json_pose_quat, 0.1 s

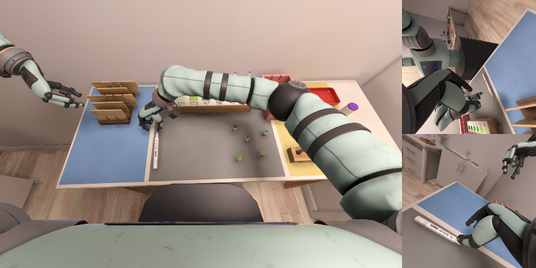R 369 169 83, -28 2 -96, 2 100 2, 15, tips 13 20 104, 12 59 105, 6 37 62. L 401 351 205, 25 -49 -83, 89 46 -1, 15, tips 13 -20 104, 12 -59 105, 6 -36 62. Base. Head 0 57. Camera 123 2 552, 43 0 -90, 0 -100 0
{"right": {"position": [0.369, 0.169, 0.083], "rotation": [0.143, -0.006, -0.990, -0.009], "gripper": 0.015, "thumb": [0.013, 0.020, 0.104], "index": [0.012, 0.059, 0.105], "middle": [0.006, 0.037, 0.062]}, "left": {"position": [0.401, 0.351, 0.205], "rotation": [0.245, 0.497, 0.818, -0.154], "gripper": 0.015, "thumb": [0.013, -0.020, 0.104], "index": [0.012, -0.059, 0.105], "middle": [0.006, -0.036, 0.062]}, "base": [0.000, 0.000, 0.000], "head": [0.000, 0.999]}

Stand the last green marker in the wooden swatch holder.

{"right": {"position": [0.355, 0.174, 0.056], "rotation": [0.152, 0.036, -0.988, 0.002], "index": [0.012, 0.058, 0.105]}, "left": {"position": [0.401, 0.352, 0.205], "gripper": 0.014, "thumb": [0.013, -0.021, 0.104], "middle": [0.005, -0.036, 0.062]}}
